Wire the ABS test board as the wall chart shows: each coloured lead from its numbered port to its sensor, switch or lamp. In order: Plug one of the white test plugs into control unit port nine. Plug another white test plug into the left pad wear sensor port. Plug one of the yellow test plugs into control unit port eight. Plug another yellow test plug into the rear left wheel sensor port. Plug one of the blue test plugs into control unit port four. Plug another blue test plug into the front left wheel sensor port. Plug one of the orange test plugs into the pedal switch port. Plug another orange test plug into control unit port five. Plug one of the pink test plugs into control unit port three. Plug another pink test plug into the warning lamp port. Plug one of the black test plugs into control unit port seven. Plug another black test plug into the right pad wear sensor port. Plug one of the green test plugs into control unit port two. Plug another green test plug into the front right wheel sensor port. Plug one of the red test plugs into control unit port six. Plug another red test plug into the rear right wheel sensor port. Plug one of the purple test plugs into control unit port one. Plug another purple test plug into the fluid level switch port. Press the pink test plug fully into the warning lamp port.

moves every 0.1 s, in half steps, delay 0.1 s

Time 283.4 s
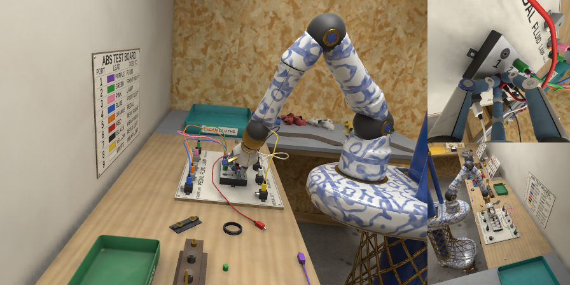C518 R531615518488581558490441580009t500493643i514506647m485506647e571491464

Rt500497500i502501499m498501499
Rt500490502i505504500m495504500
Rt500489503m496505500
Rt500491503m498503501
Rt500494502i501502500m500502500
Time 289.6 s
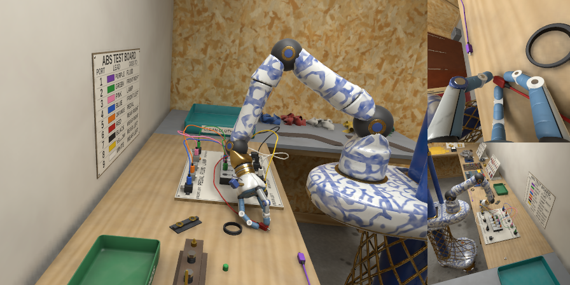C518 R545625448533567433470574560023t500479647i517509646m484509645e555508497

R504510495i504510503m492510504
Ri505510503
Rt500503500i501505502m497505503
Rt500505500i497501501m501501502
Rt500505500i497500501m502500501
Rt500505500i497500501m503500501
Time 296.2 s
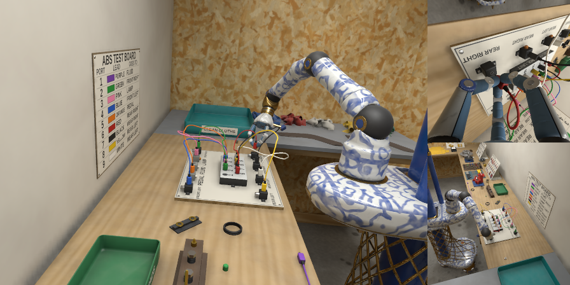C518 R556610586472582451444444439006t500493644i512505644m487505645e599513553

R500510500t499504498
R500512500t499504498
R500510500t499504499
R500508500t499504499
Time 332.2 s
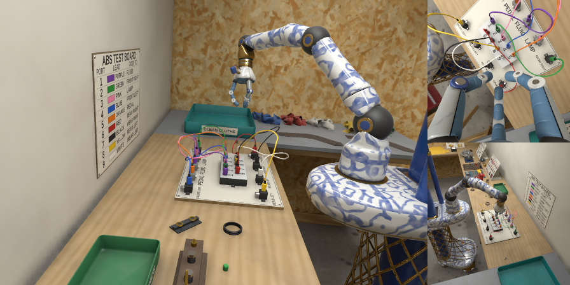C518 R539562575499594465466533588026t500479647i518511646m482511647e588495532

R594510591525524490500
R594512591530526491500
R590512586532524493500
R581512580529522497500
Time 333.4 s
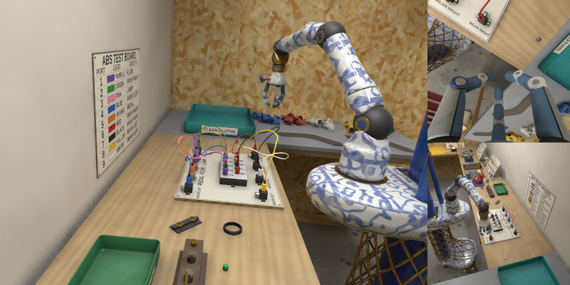C518 R574568611500600503500497600026t500479647i518511646m482511647e599490534

hold
R483502492498488501500t500498500i502501500m498501500
R467504484495474503500
R455506477493462505500
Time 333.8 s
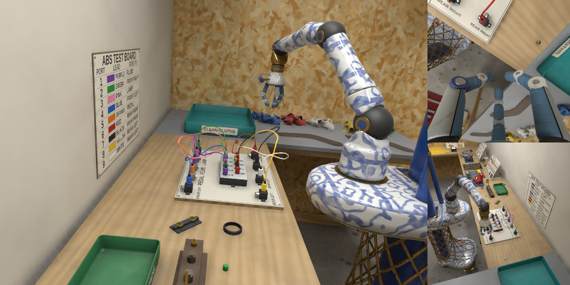C518 R571568610499600501490499599029t500477647i520511646m481511647e599490534

R445510472493454507500
R433512466491444511500
R423512461489436512500
R417512460491432516500
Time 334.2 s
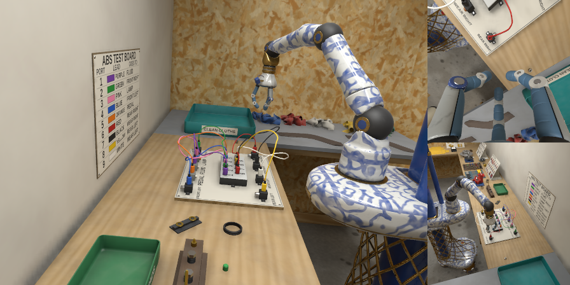C518 R556570602493600493451503587030t500477647i520512647m480512647e597492535

R415514456492430517500
R415512456494430519500
R415510456494430523500
R415506456495430525500
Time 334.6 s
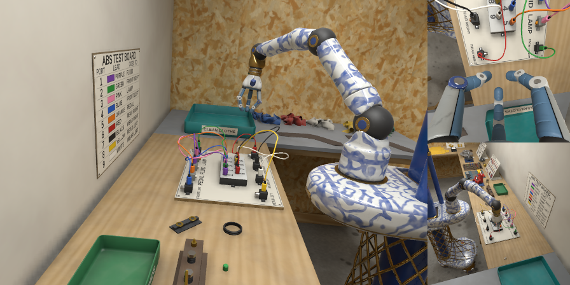C518 R537573592486597483413496549030t500477647i520512647m480512647e593497538

R415502456498432526500
R415502456499432527500
R415502456500432529500
R415500456501434530500
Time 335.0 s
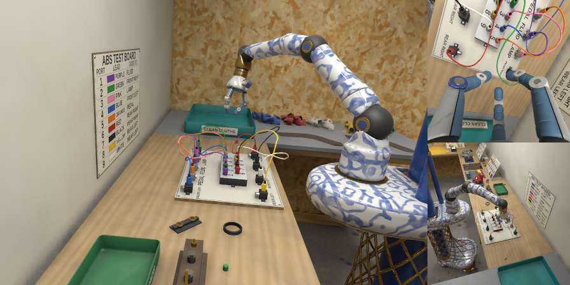C518 R518573582479594472402478500030t500477647i520512647m480512647e587504541

R415502456502434535500
R419510459503436537500
R426526463505438535500
R448564473505442535500
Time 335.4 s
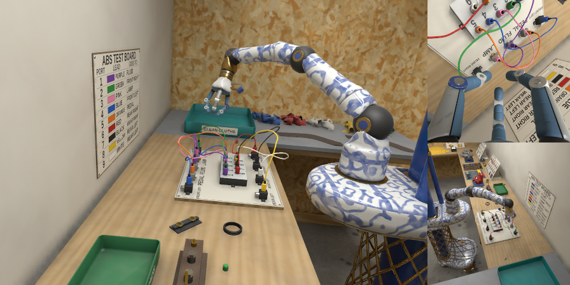C518 R501576573472588462422456455030t500477647i520512647m480512647e580515543

R470598484506448534500
R484608491505464525500
R492602491503480515500
R492588488503490508500
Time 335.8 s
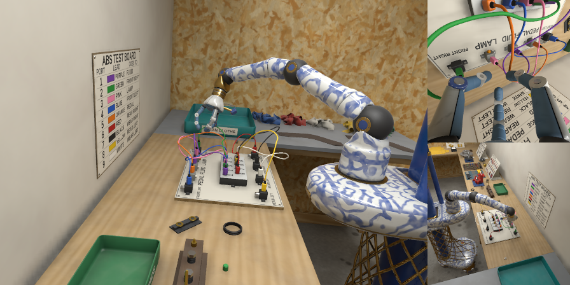C518 R495597570468584456448445434030t500477647i520512647m480512647e578526548

R493568490
R494548492
R497530495
R498514497
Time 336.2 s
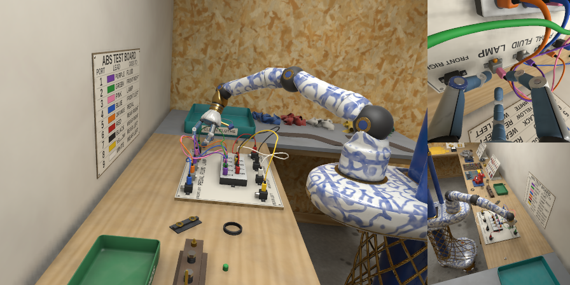C518 R494609568467584456450445433030t500477647i520512646m480512647e577531549

hold
R500500500
hold
hold
R498502497
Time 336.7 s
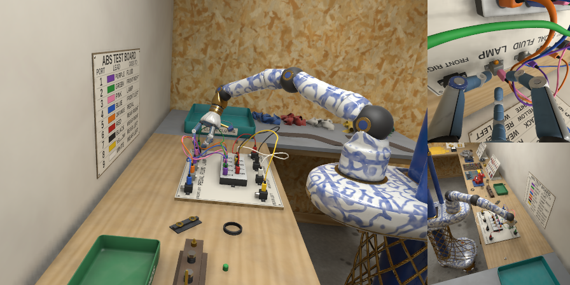C518 R494609568467584456450445433030t500477647i520512646m480512647e577531549

R495508493500498500500
R492512491500496500500
R490514490500496500500i501500501
R490514490500496500500
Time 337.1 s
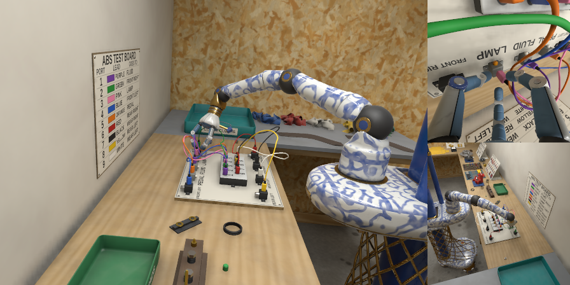C518 R493611566468584456451445432030t500477647i520512646m480512647e575534548

R490512490500496500500
R493508493
hold
R499502498
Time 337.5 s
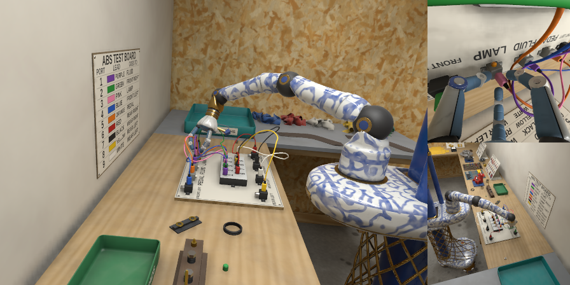C518 R491613564469584455453445431031t500477647i522511647m480512647e574536547

hold
Ri499501499
hold
hold
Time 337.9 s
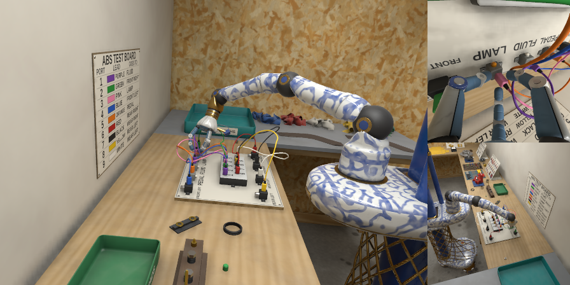C518 R491613564469584455453445431031t500477647i521512647m480512647e574536547

Rt500505500i496498500m504498500
Rt500506500m505497500
Rt500506500i496497500m505497500
Rt500506500i496497500m505497500
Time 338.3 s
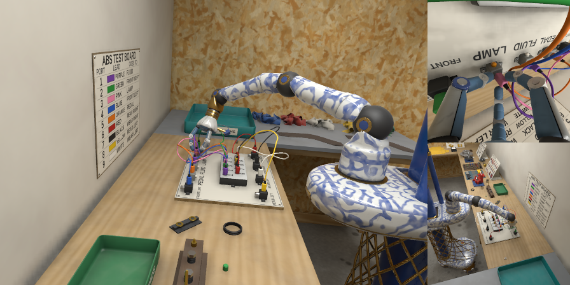C518 R491613564469584455453445431021t500482647i517510647m484509647e574536547

Rt500500499i496497500m505497500
Ri495498500m505497500
Rt500504498i495498497m505497497
Rt500513495i486492492m515492491
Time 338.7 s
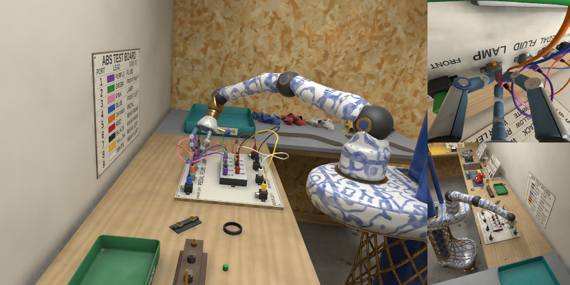C518 R491613564469584455453445431016t500484646i515508647m486507648e574535547

Rt500521490i477487484m524487483
Rt500520489i472486480m528486479
hold
hold
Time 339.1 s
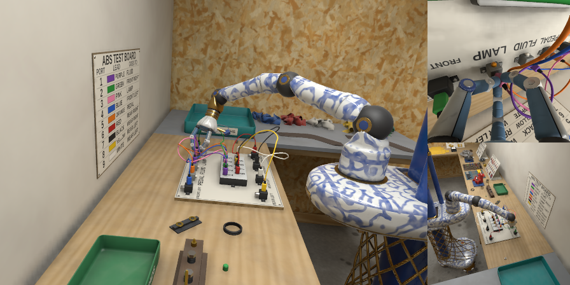C518 R491614564469584455453445431005t500495643i513505645m488504645e574536547

hold
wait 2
R502498499499500503500
R503500501
R501504502499500503500
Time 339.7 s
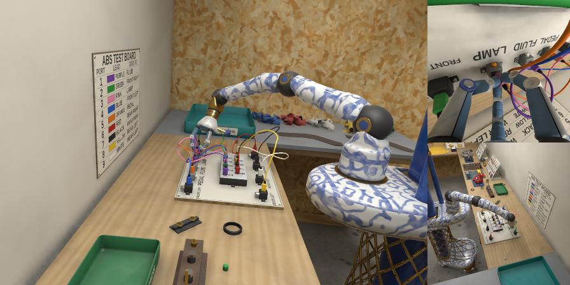C518 R491614564468583455453445431005t500495642i513505645m488504645e574535548

R500510500
R500516500
R500518500
R500518500
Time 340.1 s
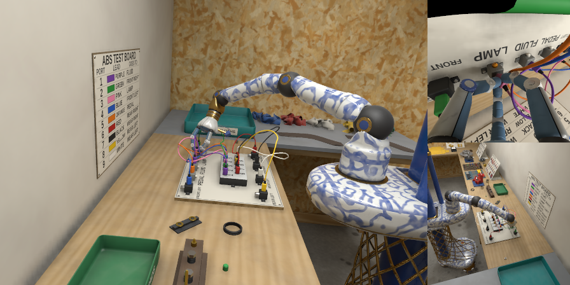C518 R491614565467583455454444431004t500497642i513506645m488505645e575536548

R499516498
R499508498
R501502497
R501500497
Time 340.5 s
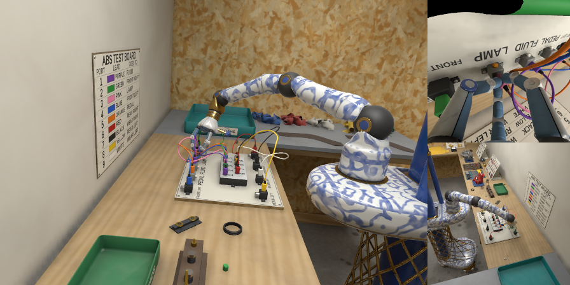C518 R491614565467583455454444431004t500497642i513506645m488505645e575536548

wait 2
Rt500510494i476488484m525488483
Rt500499499i487494492m514495492
Rt500487504i501502500m499503500
Rt500483504i506505501m494506501
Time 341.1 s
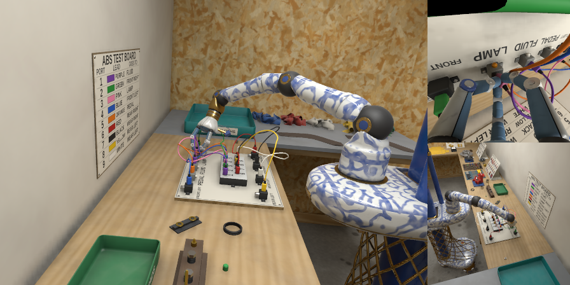C518 R491614564467583455454444431008t500493643i513506645m487505645e575535548

Rt500483505i506506502m494507502
Rt500492502i505505502m494506502
Rt500494502i502502501m498502501
Rt500494502
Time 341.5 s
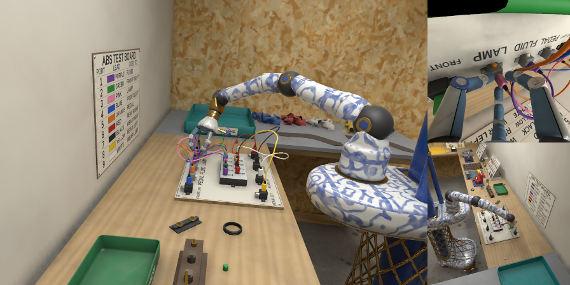C518 R491614564467583455454444431025t500482645i519512647m481511647e575535548

Ri499499499
R500500500t500493503
R503490505503500498500t500492503i500499500
R508470512508500494500
R510446515518500488500t500499500
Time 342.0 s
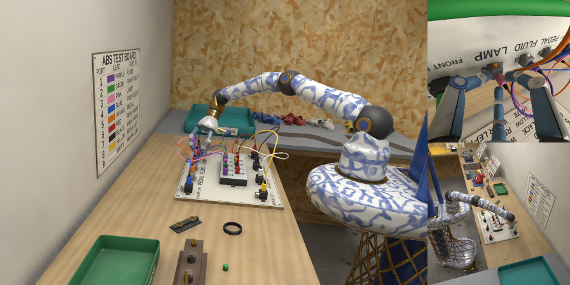C518 R492611566469585457453447430029t500475648i519511647m481511647e575532548

R513430515529498478500t500503499
R511418512539498469500
R507406510550500463500t500503499
R519396514545504467500
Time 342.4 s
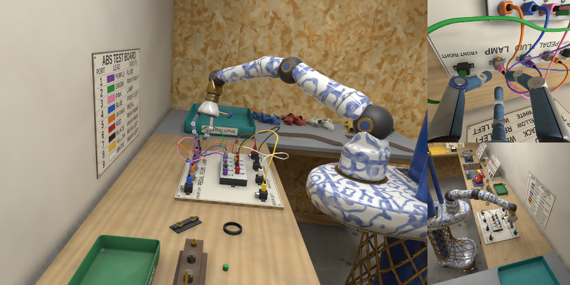C518 R495595569488598483445479419027t500478647i519510647m481511647e570518536

R542396522527510479500
R573416540512516489500
R602448554505522494500
R615470559501524494500
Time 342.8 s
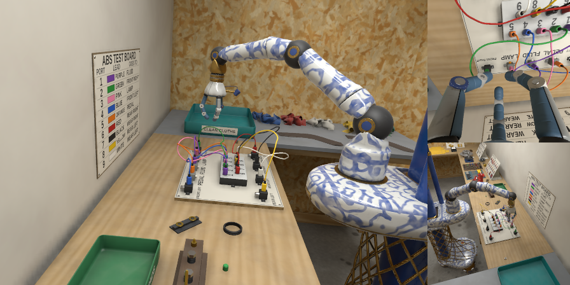C518 R510577578497600497435495424027t500479647i519510647m481511647e577504532

R620478563502526496500
R623480564502526496500
R622480562501526497500e567468513
R619480562499526498500
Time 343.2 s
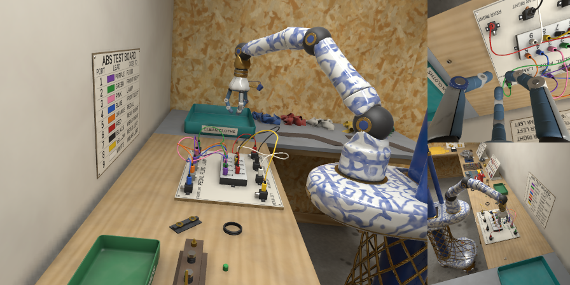C518 R536573591498600498422497438027t500479647i519510647m481511647e592494534

R619480562499526498500
R614482558500526500500
R601484552500522500500
R585486544499518498500
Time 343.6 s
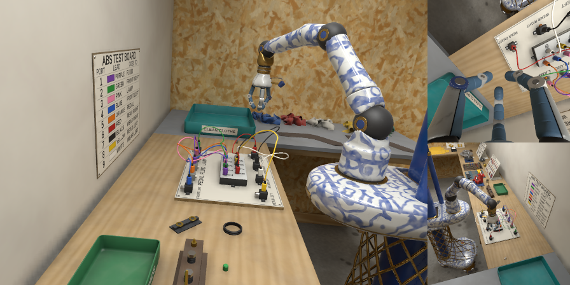C518 R561569604497600498411497454027t500479647i519510647m481511647e603491536

R568490536501516497500
R551492526502512499500
R534494518500506500500
R520496511500504500500
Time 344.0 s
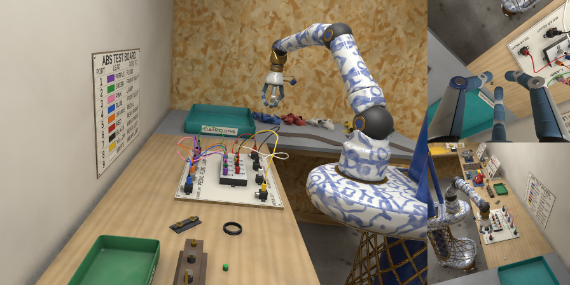C518 R573567610497600499408497462027t500479647i519510647m481511647e607491538

hold
hold
R499500498
hold
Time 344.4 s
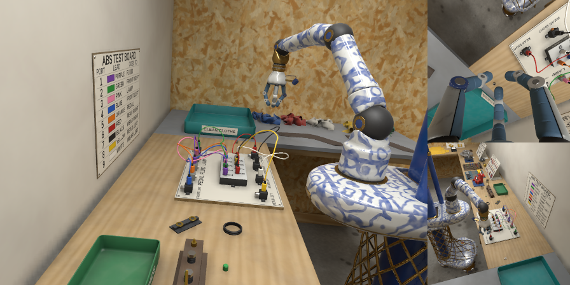C518 R573567611497600499407497463027t500479647i519510647m481511647e608491538

hold
hold
hold
hold
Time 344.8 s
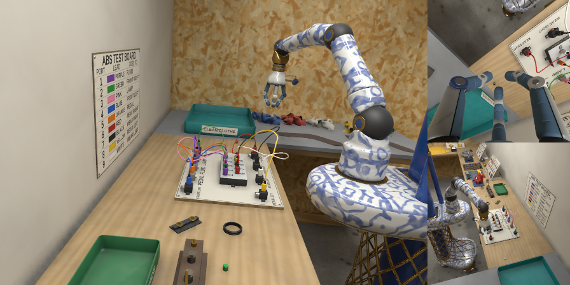C518 R573567611497600499407497463027t500479647i519510647m481511647e608491538

hold
hold
hold
hold
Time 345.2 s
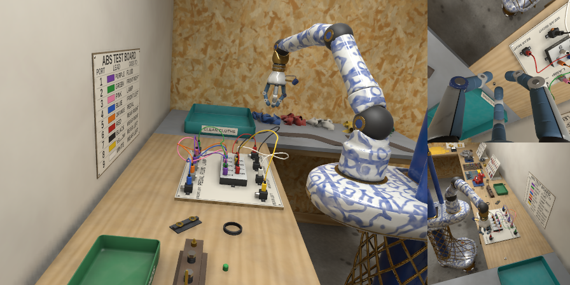C518 R573567611497600499407497463027t500479647i519510647m481511647e608491538

done
